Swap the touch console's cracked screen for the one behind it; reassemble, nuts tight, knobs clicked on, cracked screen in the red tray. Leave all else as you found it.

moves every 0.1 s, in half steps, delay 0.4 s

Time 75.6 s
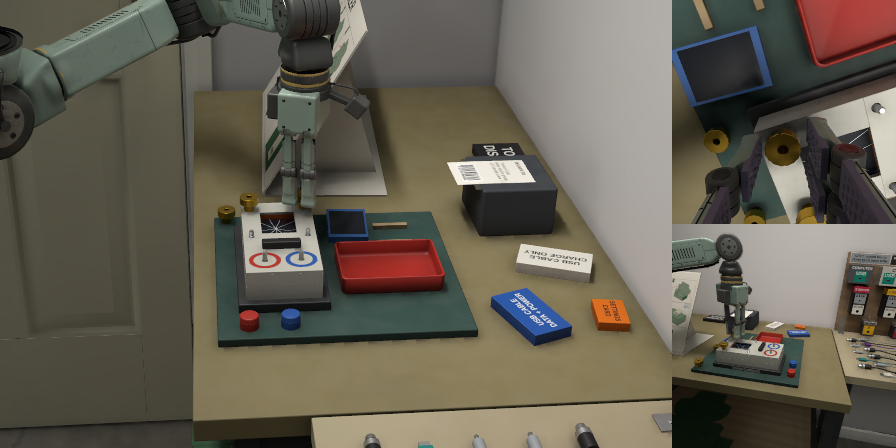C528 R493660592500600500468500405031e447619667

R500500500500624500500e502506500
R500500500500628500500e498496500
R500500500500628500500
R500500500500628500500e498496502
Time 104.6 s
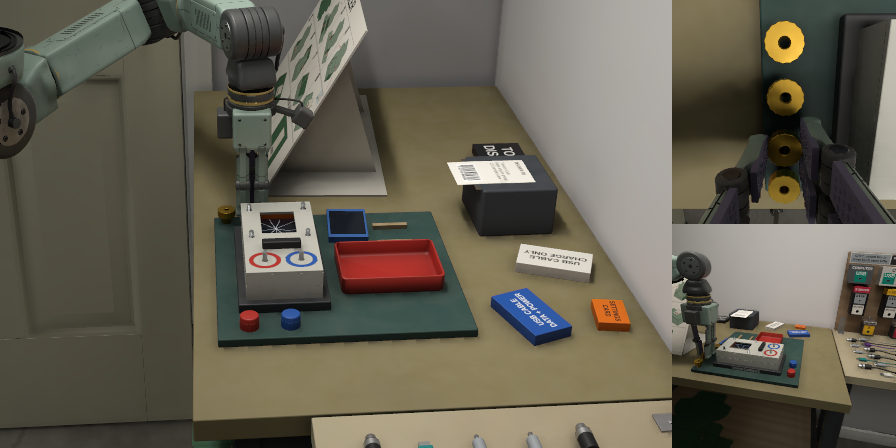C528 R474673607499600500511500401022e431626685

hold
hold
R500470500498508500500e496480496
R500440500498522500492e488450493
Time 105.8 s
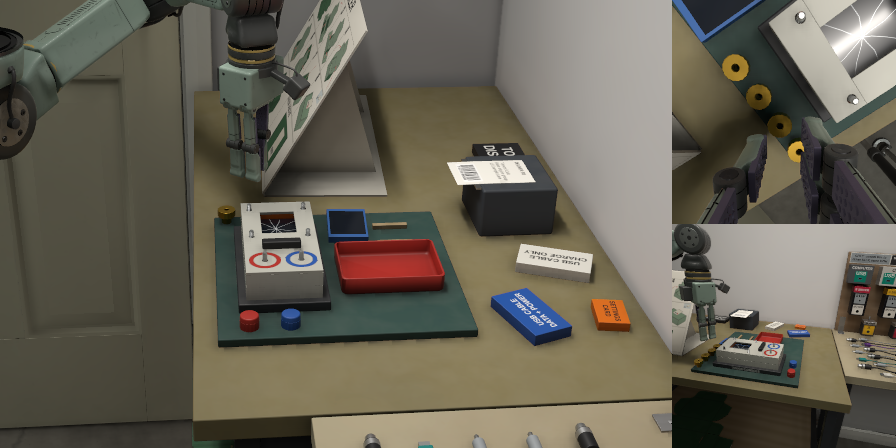C528 R475656604500600500442500418024e431617682

R521500423500622500500e552500437
R521500423498622500500e548502437
R521500423498622498500e544500435
R523502425498622498500e540498432
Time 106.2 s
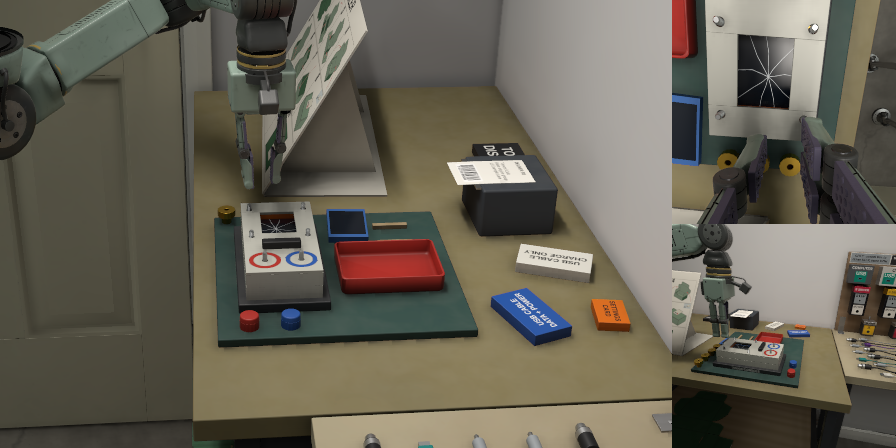C528 R479654590500600500400500493024e442615672

R521508429500622500500e538510436
R518512439500616500500e528500446
R510516463498574500500e510492473
R503512488498530498500
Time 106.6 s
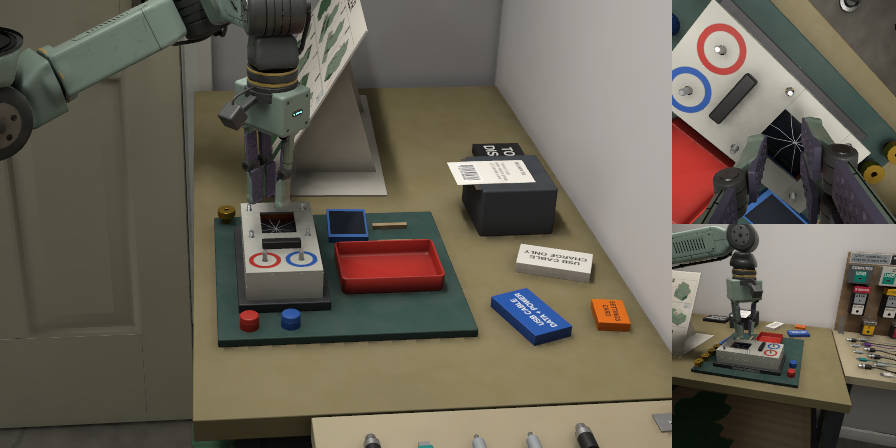C528 R483654575500600500430500571024e453616658

R500506500
hold
R500500500
hold
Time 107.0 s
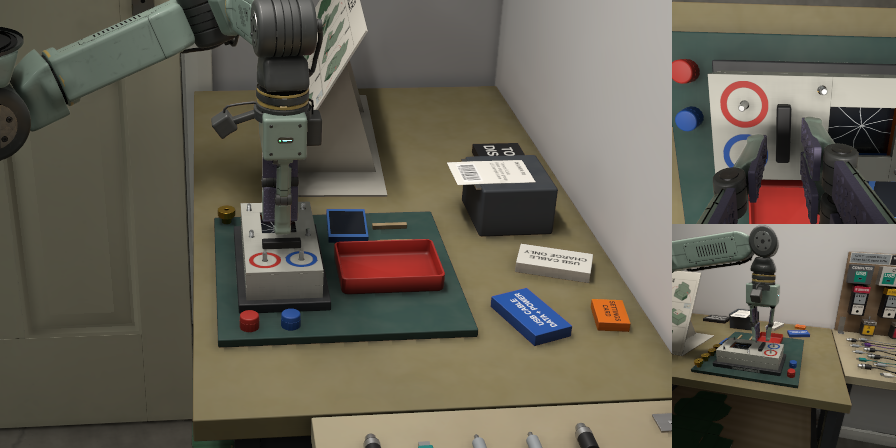C528 R486656564499600500488499599024e458615647

R500502500
R502514500500498500500
R502524500
R500528502
R500524500500500500476
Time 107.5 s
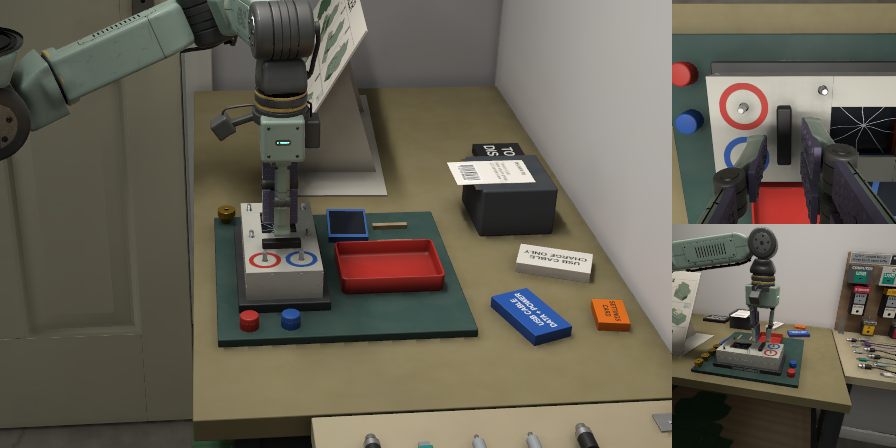C528 R486657564500600500489500599024e458615648

R500516500
R500508500
hold
hold
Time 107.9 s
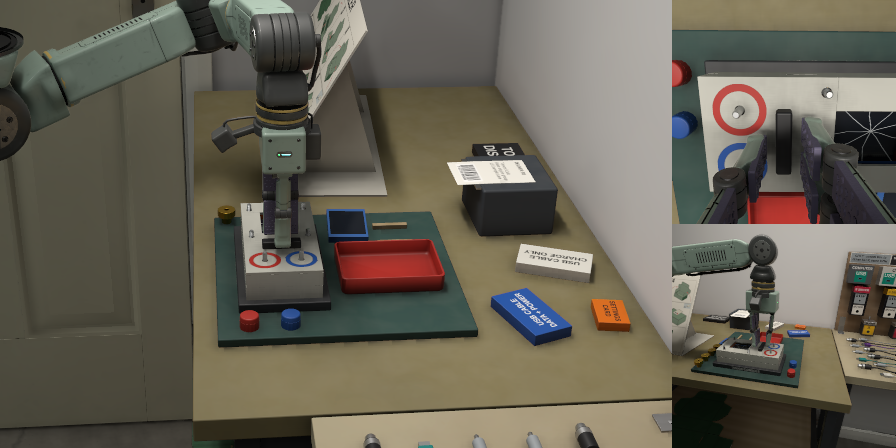C528 R487661564500600500488500599024e458617648

hold
hold
R500480500
R500458500
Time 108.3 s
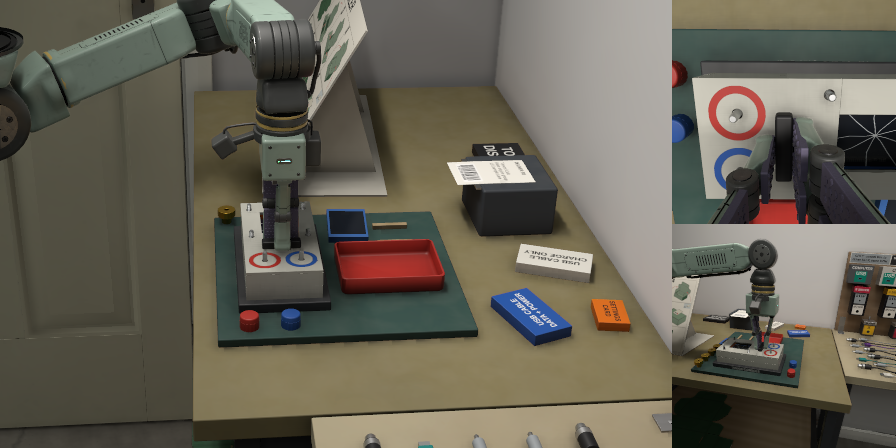C528 R487663564500600500488500599012e458618649

R500444500
R502446494500494500500
R510450471500468500500
R520456439500440500500
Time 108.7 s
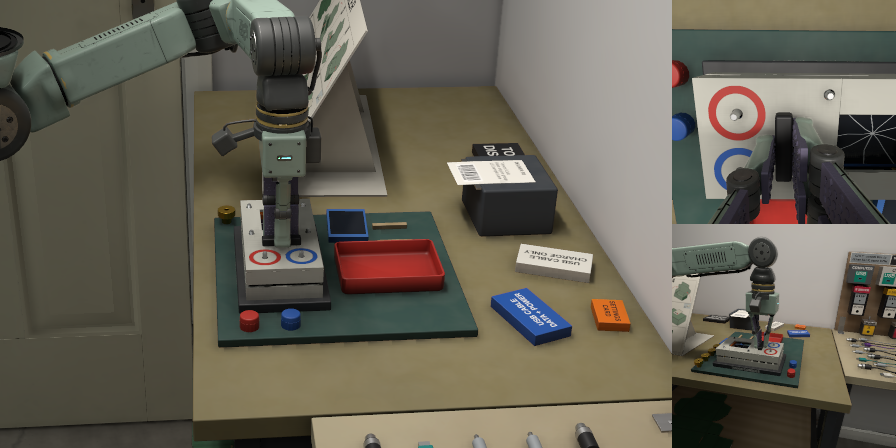C528 R487661564500600500488500599011e458618648

R530474410500424500500
R537490390500418500500
R540500384500420498500
R542502382500418498500
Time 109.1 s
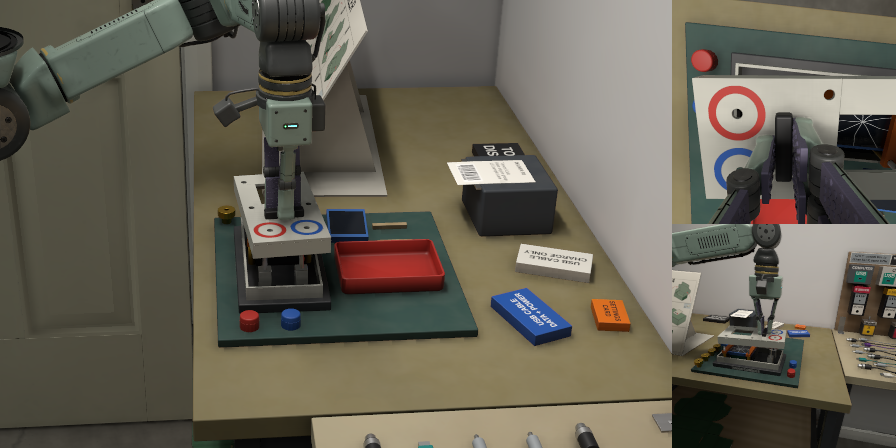C528 R488650561500600500474500597011e458612645

R539504386500418498500
R539516388500414498500
R530552416500410496500
R517590449498412496500
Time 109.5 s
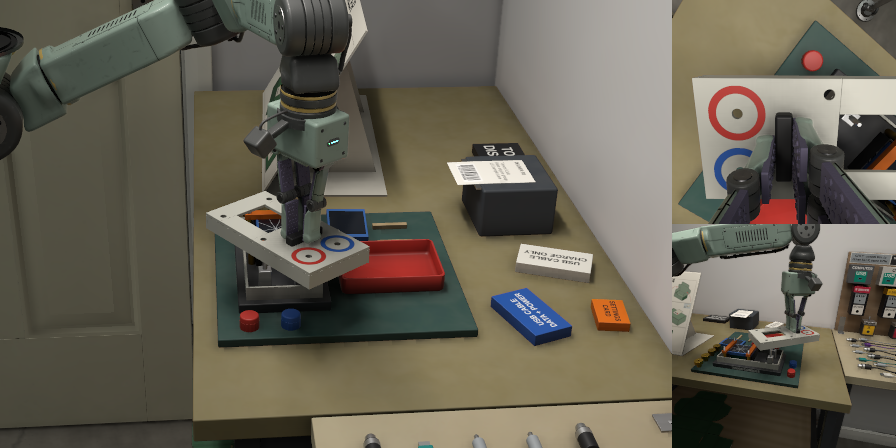C528 R495647539499600501426499567011e461606622

R509608481498436498500
R504604496498464500500
R500576502500486500500
R498546502
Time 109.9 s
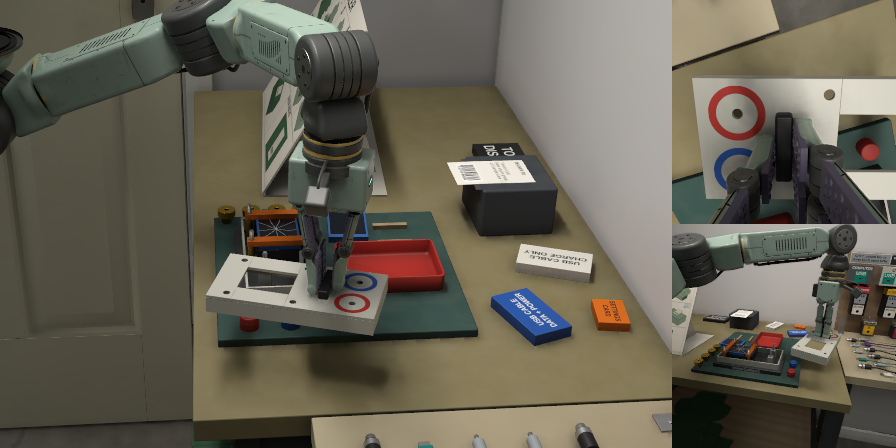C528 R502654519500600501401499512011e461608598

R498520500
R500512500500500500511
R502504500500502500500
hold
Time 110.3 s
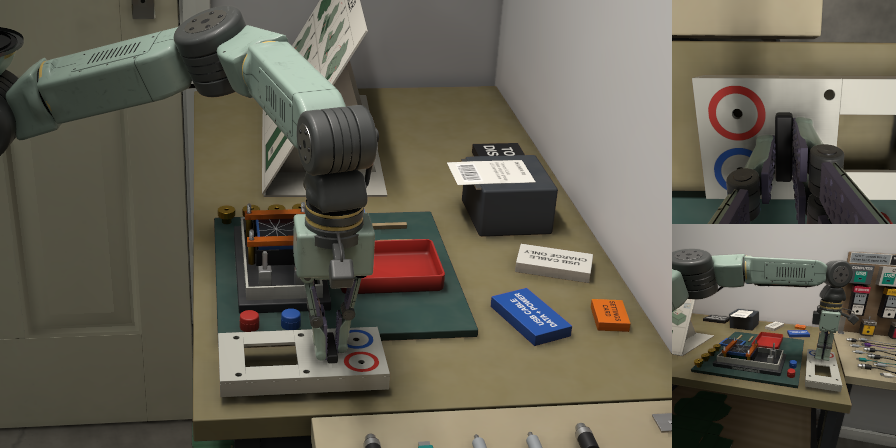C528 R503672518500600500401500488011e464615599

hold
hold
hold
hold
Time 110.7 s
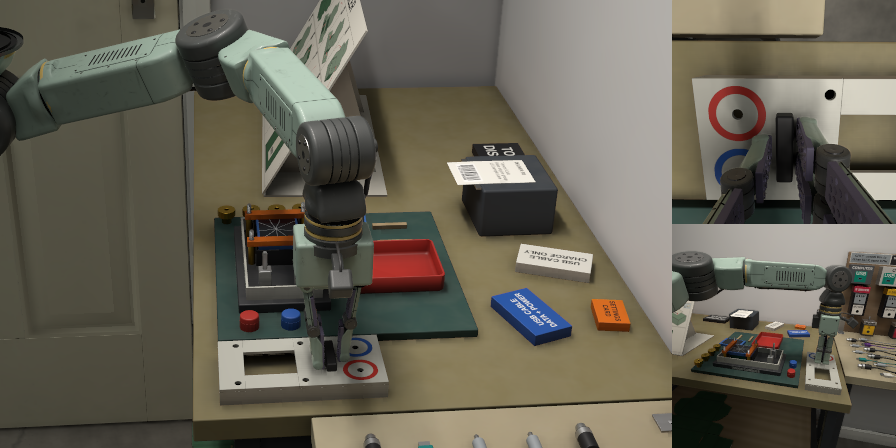C528 R503674518500600500401500489021e464616600

R500470500500508500500
R498438504500516500500
R495410516498538500500
R490412537500558500500
R483440571500566500500
R474474598500562502500
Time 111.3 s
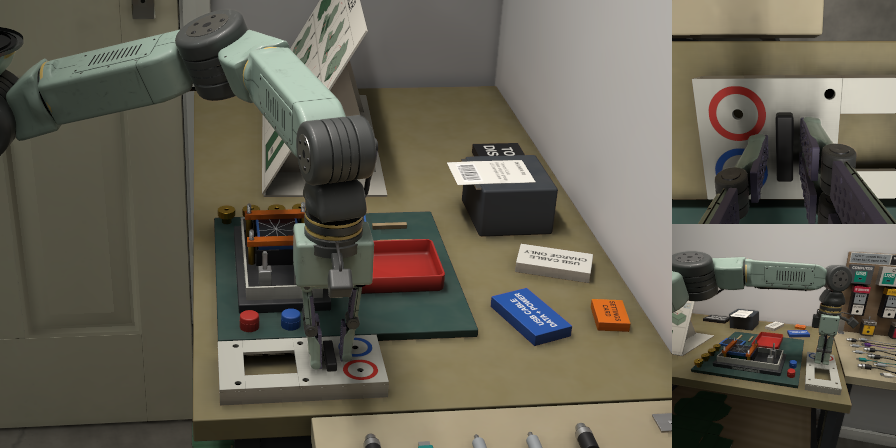C528 R503673518500600500400500491023e464616599

R470496616500560502500
R470500620502560502500
R470502616502560500500
R468502618502560502500
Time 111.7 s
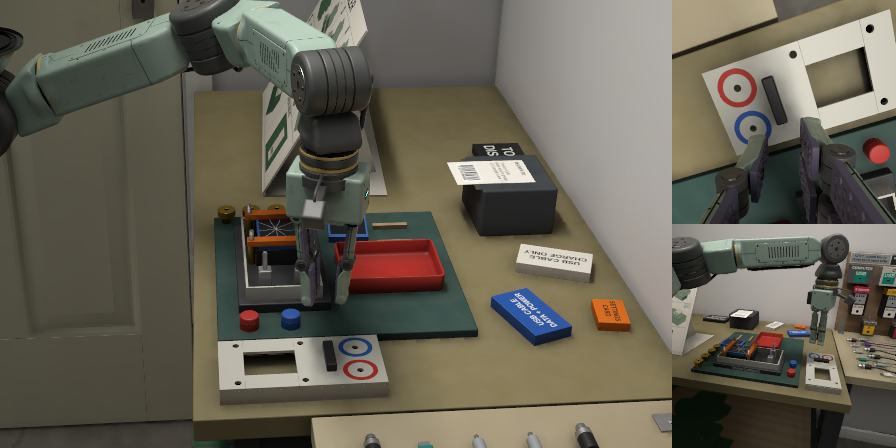C528 R501656525501600500403501526023e462609606

R468502616500558502500
R470502618500558502500
R470502618502558502500
R471502614502558502500
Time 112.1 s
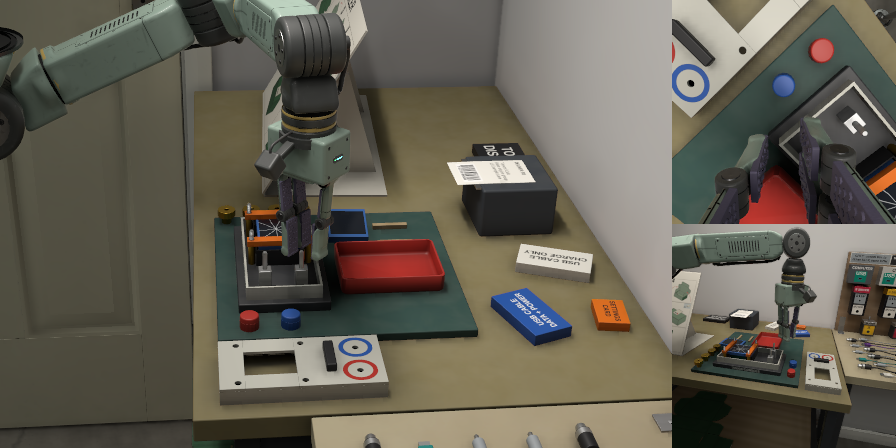C528 R494655552501600500426501567023e459609637

R471508606502558502500
R476514593502552502500
R484518557502534502500
R495516522
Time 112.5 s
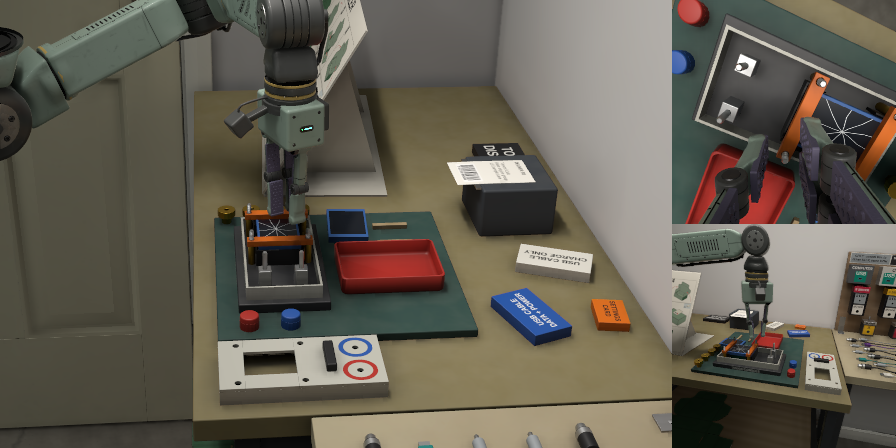C528 R488655575501600500459501591023e451614659

hold
hold
hold
R500518502
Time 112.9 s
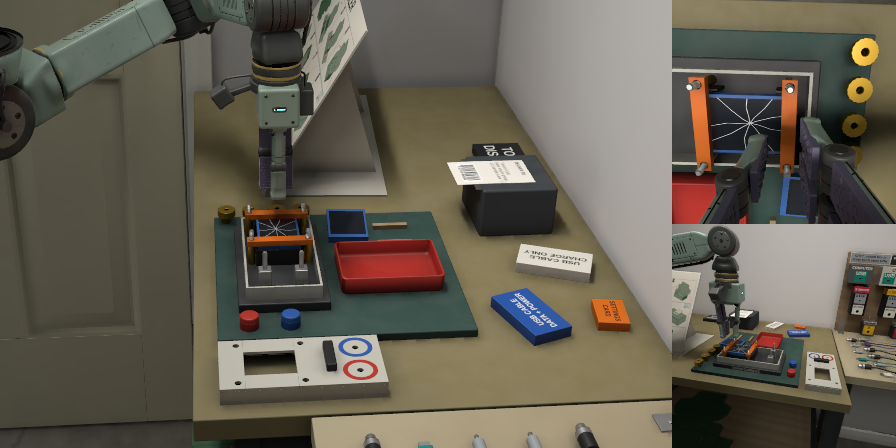C528 R484658591500600500488500599023e445619670

R500534502e497510508
R500538502
R500528500500500500478
R500518500
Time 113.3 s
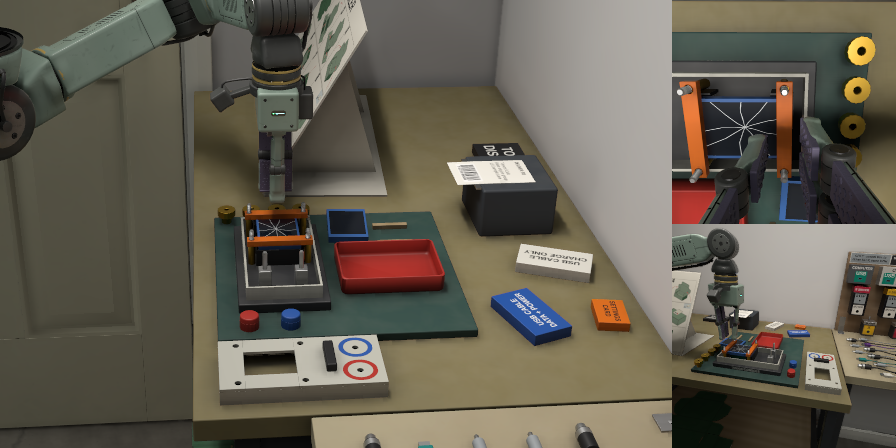C528 R484659591500600500489500599023e446620669

R500510500
hold
hold
R500486500
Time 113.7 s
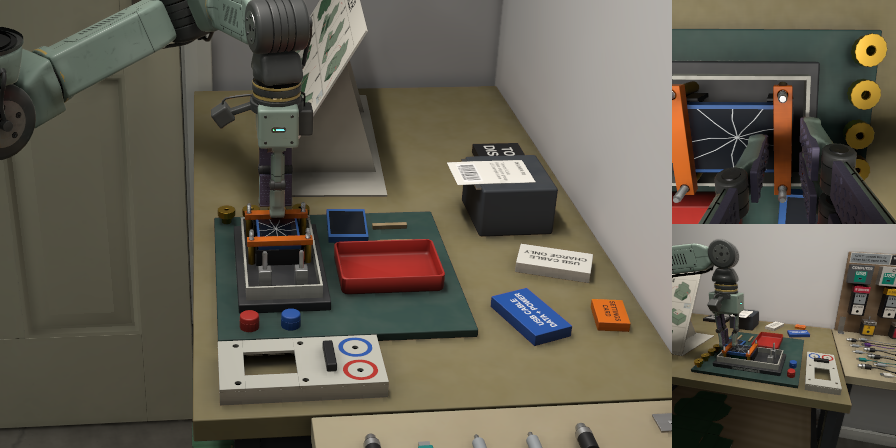C528 R484665591500600500488500599022e445622671

R500468500
R500454500
R498454504
R486458525
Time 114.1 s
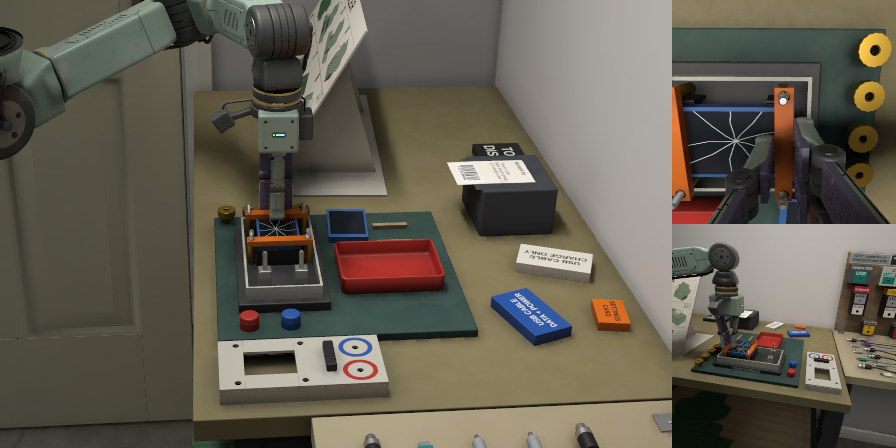C528 R484666591500600500488500599013e446623671

R475462552e449470539
R461474578e422470561
R452490593e411490572
R449506601e409512574
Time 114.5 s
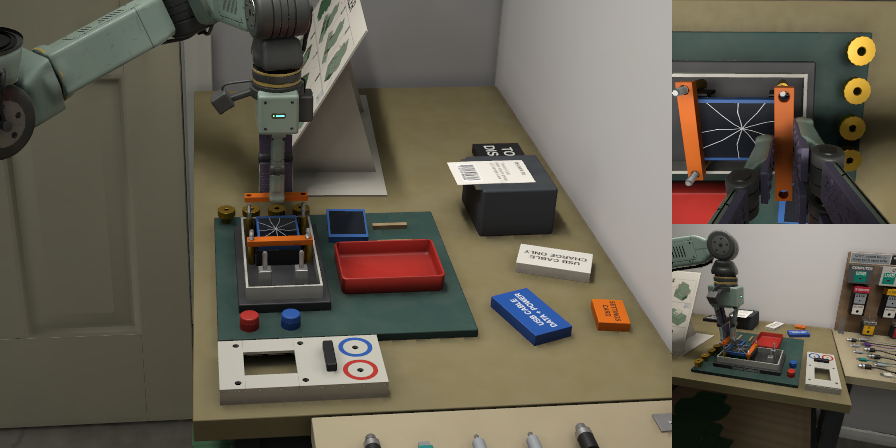C528 R483658591500600500489500599012e445619670

R452524595e402504566
R468558566e425510547
R484588533
R495600510
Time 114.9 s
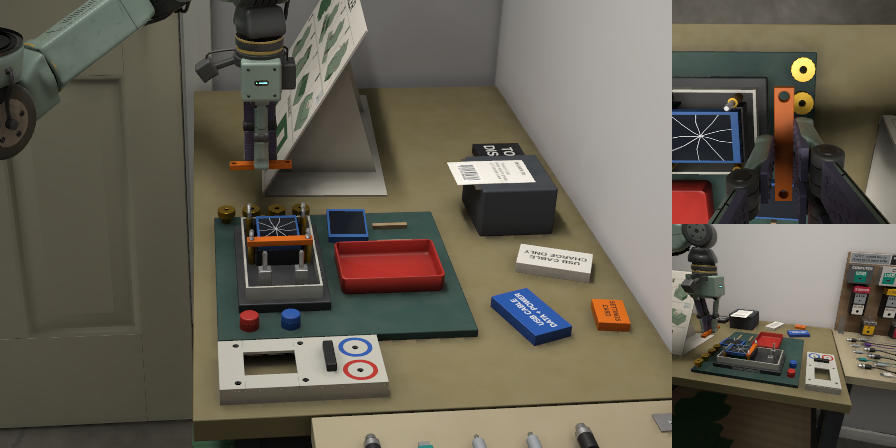C528 R476653605501600500488500599012e432615681

R498594504
R498568500
R500542500
R500520500
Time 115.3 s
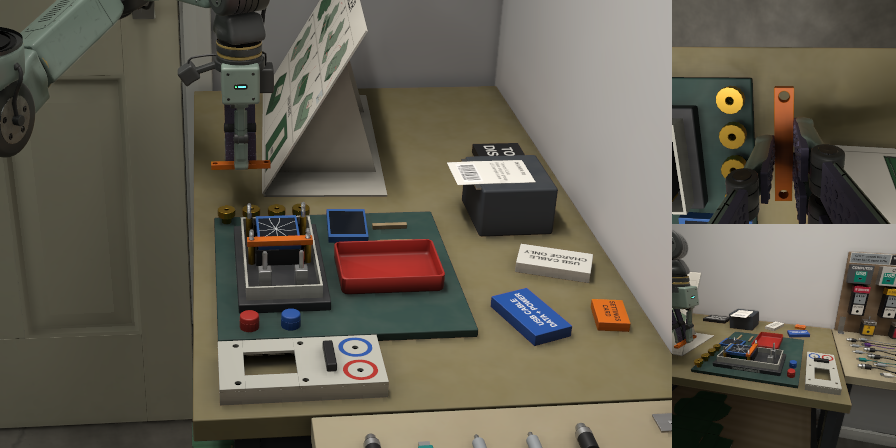C528 R469664619500600500488500599012e417619691

R500510500498500500510
R500504500498502500509
hold
hold
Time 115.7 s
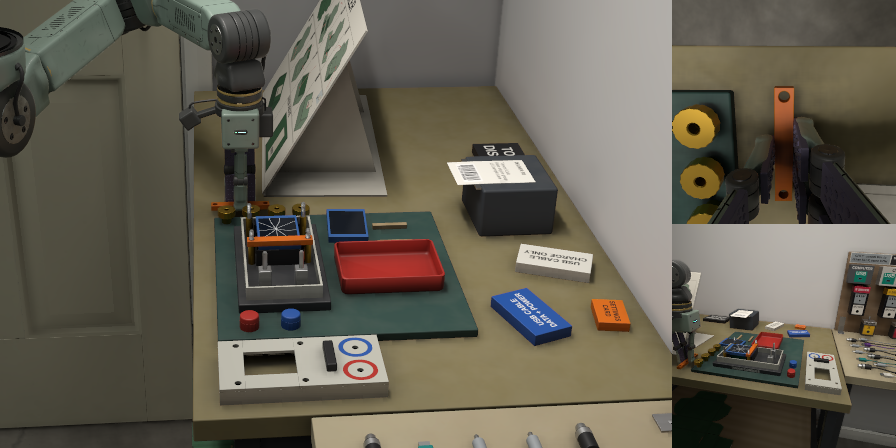C528 R469679620500600501488499599012e417626693

hold
hold
hold
R500474500
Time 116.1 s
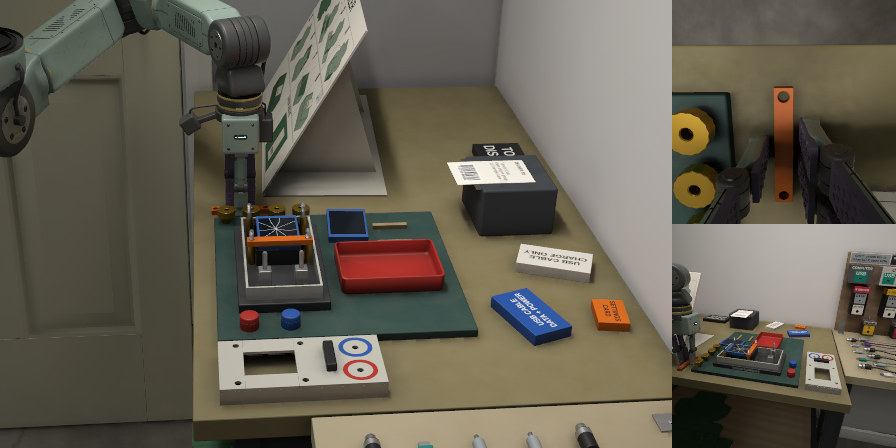C528 R469680620500600500489500599021e417627693

R500444500
R500414498
R502404494
R512412469
R522434439
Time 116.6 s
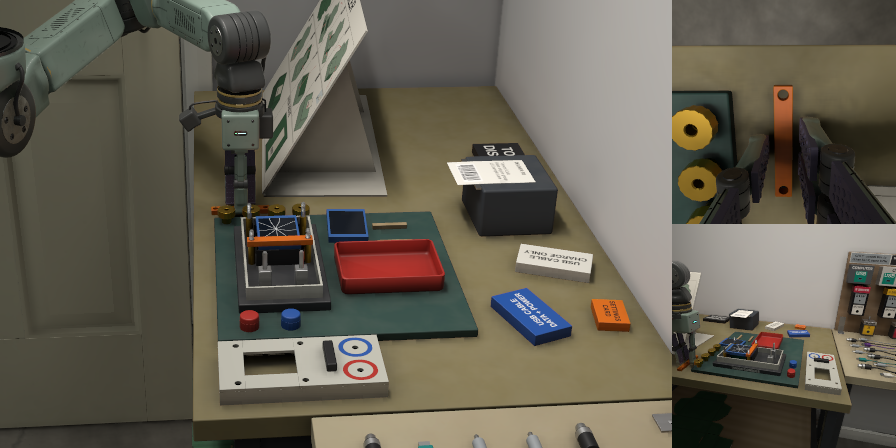C528 R469677620500600500489500599021e417626693

R530464414502500500500
R534490404
R535500398e575470429
R537500398e569474424
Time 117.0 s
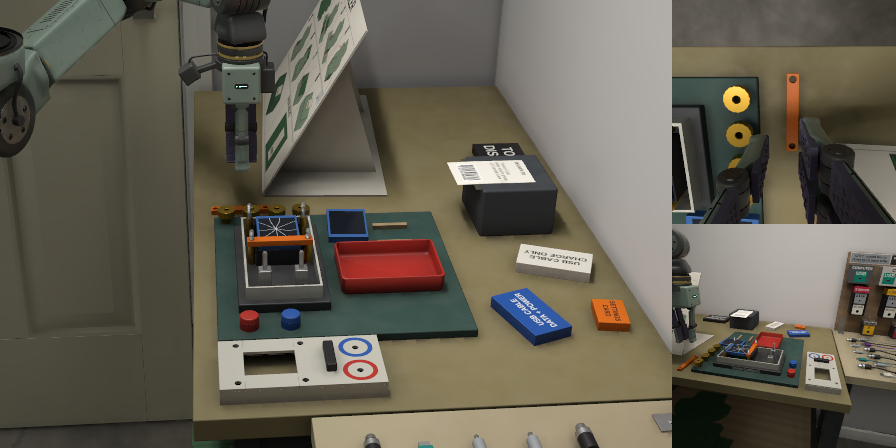C528 R470658616500600500489500599021e418617690

R537500394
R537502398
R532508408e567518426
R527514422e560532438
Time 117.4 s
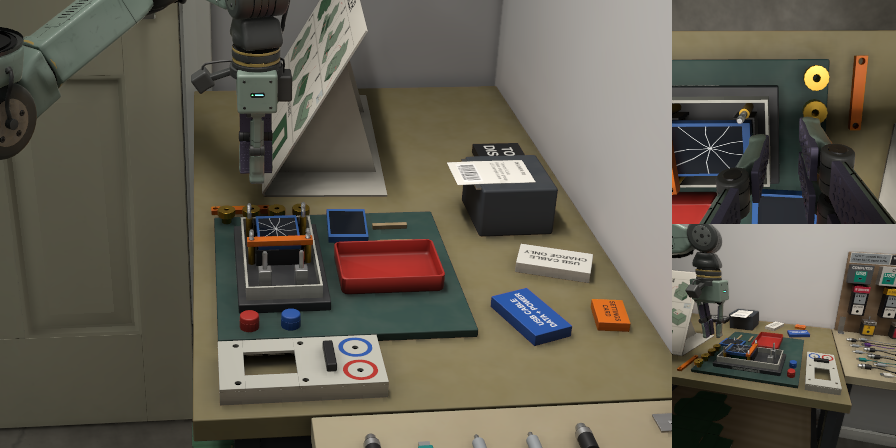C528 R477656596499600501489499599021e434610677

R517518453
R507514482
R500508498
hold
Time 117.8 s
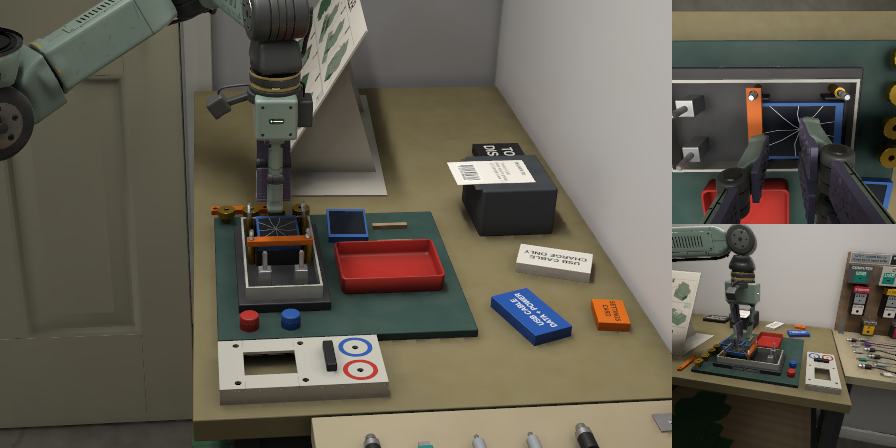C528 R484656576499600501489499599021e448608659

hold
R500500502
hold
hold
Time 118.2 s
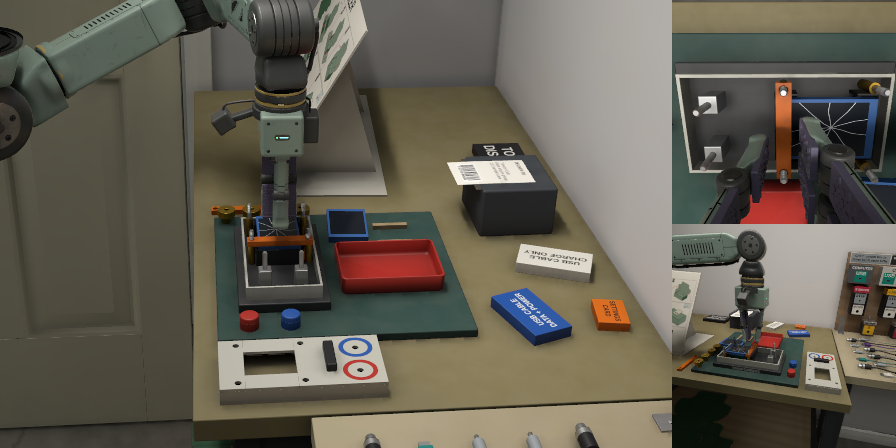C528 R486659572500600500489500599021e453611655

R500516500500498500500
R500532500
R500536500
R500530500500500500479
R500520500
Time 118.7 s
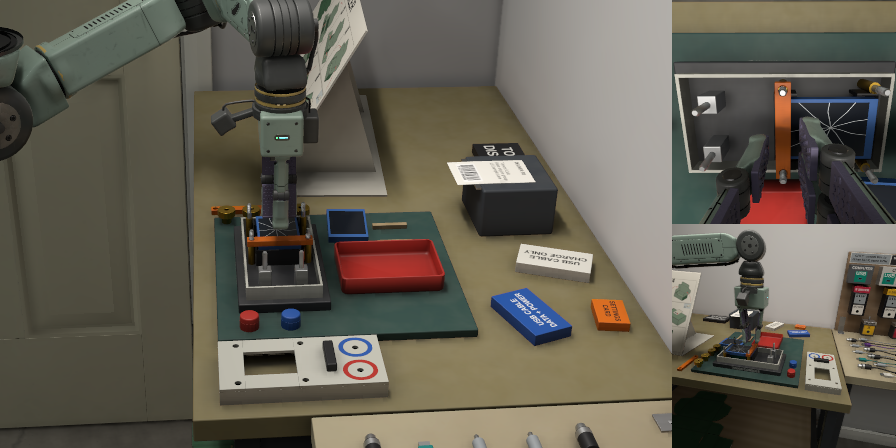C528 R486659572500600500489500599021e453612655

hold
hold
R500500500
hold
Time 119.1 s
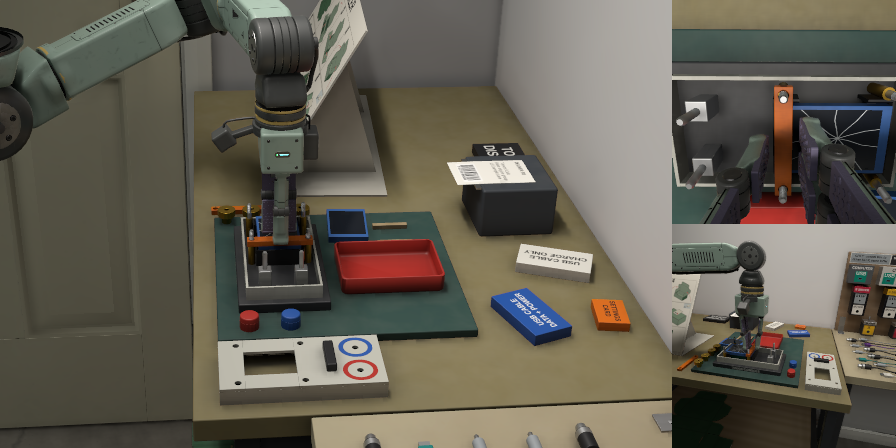C528 R486665572500600500488500599021e453614656

hold
hold
hold
R500484500
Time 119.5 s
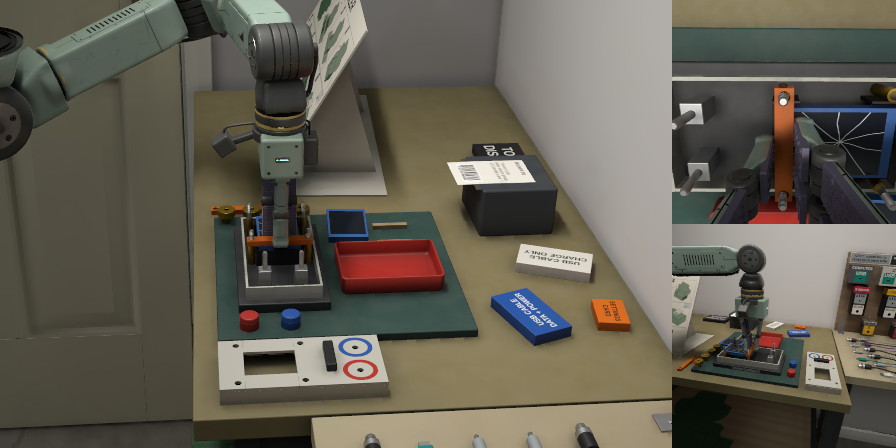C528 R486666572500600500488500599013e453615656

R500466500
R500454500
R502454496
R524456475
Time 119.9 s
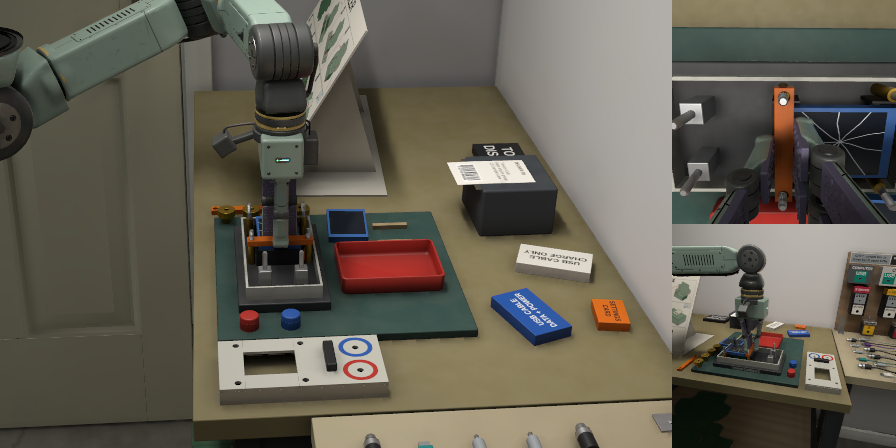C528 R486666572500600500488500599012e453615656

R547462451
R569478428
R582492415
R588500410
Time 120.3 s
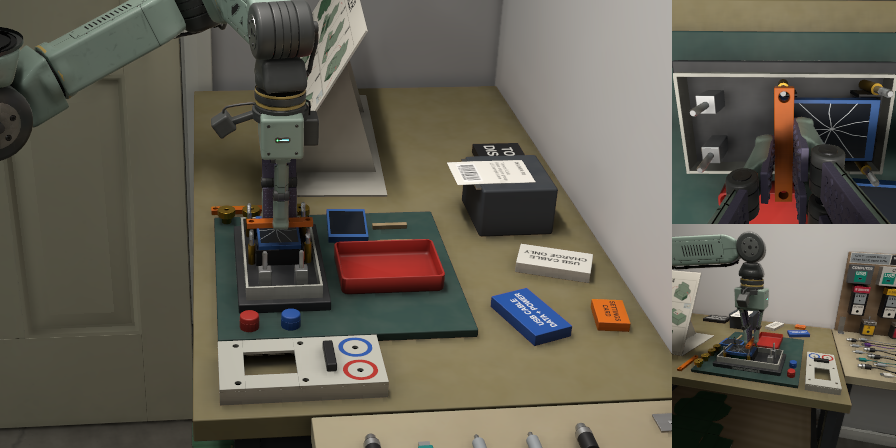C528 R486658572500600500488500599012e453611655

R586510409
R571538426
R554572445
R530598472
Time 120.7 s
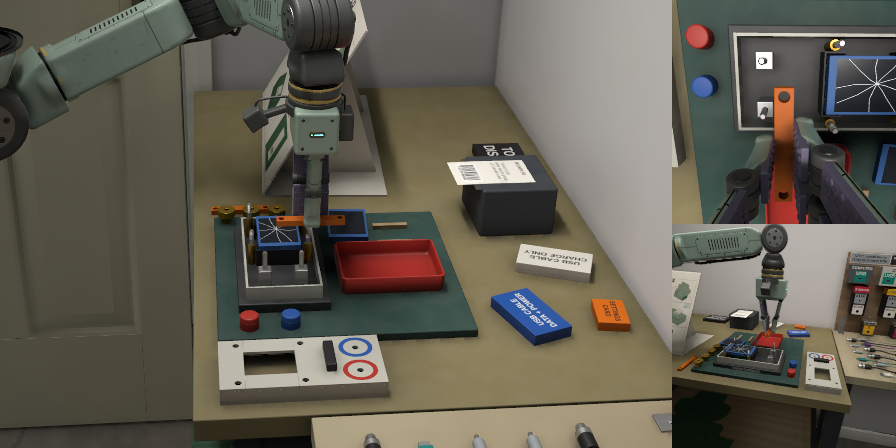C528 R498653559499600501488499599012e459610638

R513602489
R502578500
R500546502
R498522500
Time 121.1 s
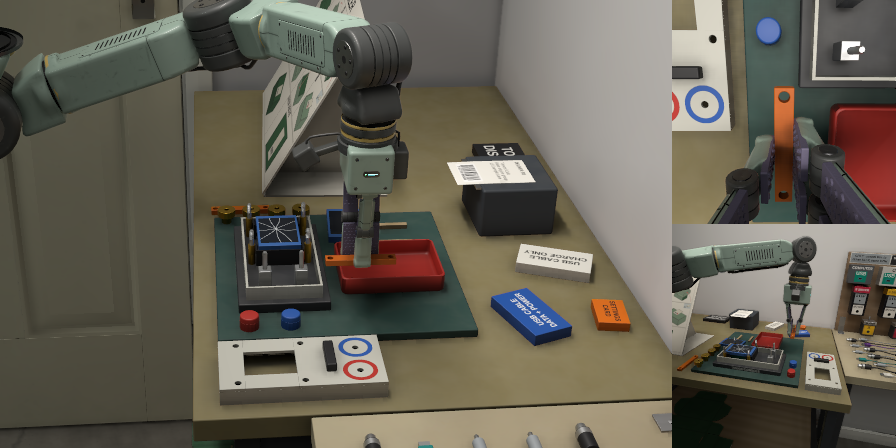C528 R514662543499600501488499599012e466618617

R500512500500500500510
R500504500500502500509
hold
hold
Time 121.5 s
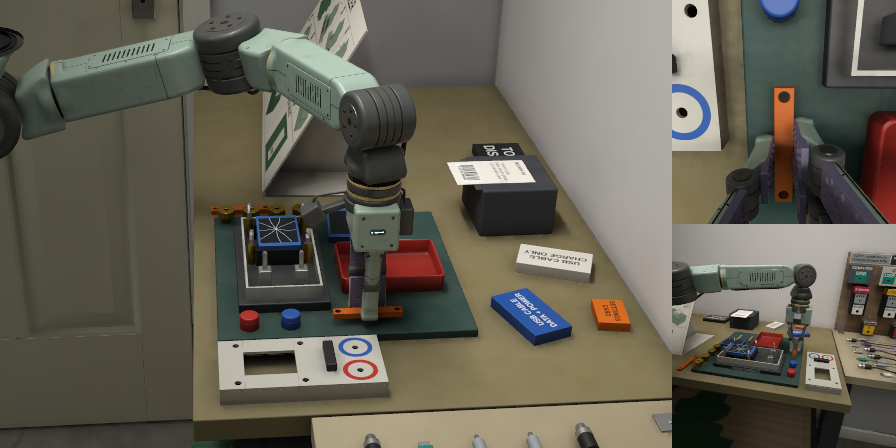C528 R514676543500600500488500599012e467623619

hold
hold
hold
R500470500500490500500
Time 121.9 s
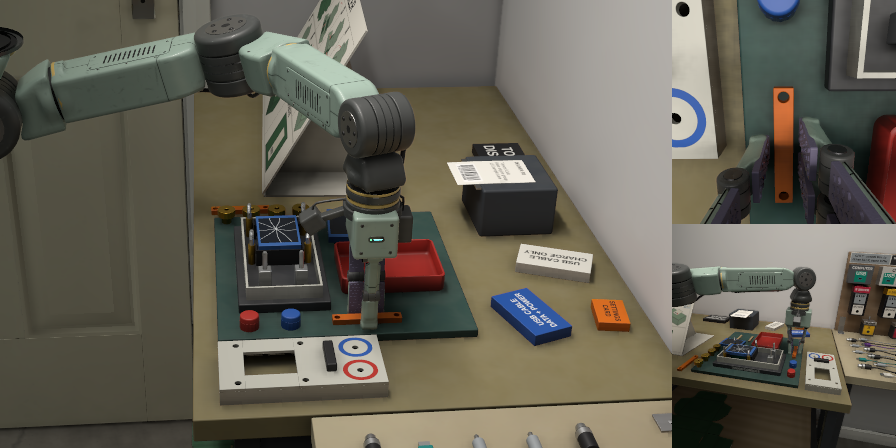C528 R514677543500600500489500599021e467623619

R500436502500474500540
R495404508500448500540
R485398519500424500540
R463426548500412500540
R443462576500410500500
R430490596500412502500
